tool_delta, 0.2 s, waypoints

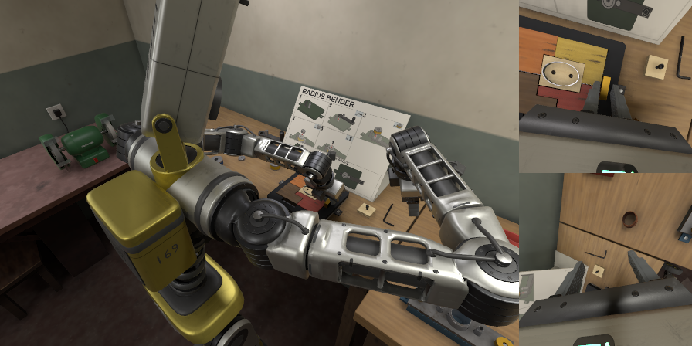R 353 518 528, 35 91 21, -19 29 -94, 78. L 187 657 677, 29 91 31, 72 0 -69, 20. Base. Camera 702, -4 62 78, 100 6 0

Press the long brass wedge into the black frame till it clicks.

R500500500500500500500 L509501478500500501517 B500500500
